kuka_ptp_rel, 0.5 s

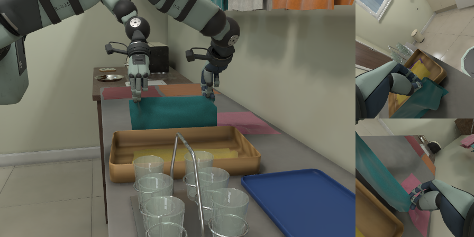R joints 119 8 23 66 -17 -45 -65, 598 -49 127, 0 -1 -100, 16 99 -1, 0, tips 14 48 99, 20 54 104, 4 31 99, -8 36 47. L joints 136 11 33 111 -8 -27 -78, 401 -15 128, 0 0 -100, 17 99 0, 0, tips 13 -34 104, 15 -45 105, 5 -37 104, -8 -36 47. Torso joints 675. Base. Camera 245 -889 342, 29 91 -29, 95 -30 0

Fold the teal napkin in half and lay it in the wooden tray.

R: PTP_REL {A1 -0.14, A2 3.50, A3 -3.18, A4 3.06, A5 -1.92, A6 1.26, A7 -3.27}
R: GRIP(0.6)
L: PTP_REL {A1 -3.69, A2 -5.28, A3 2.78, A4 -2.44, A5 0.23, A6 3.91, A7 2.62}
